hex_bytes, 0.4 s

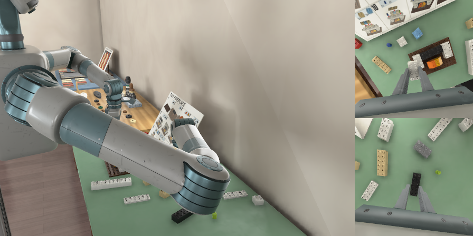R 18 610 874, 0 100 0, 71 0 -71, 29. L -291 584 1324, 0 100 0, 10 0 -100, 30. Base. Camera 675, 0 34 94, 100 0 0

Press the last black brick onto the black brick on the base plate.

7FE80A859800800800C5486B8C28957EE80A5D0D6D800800800
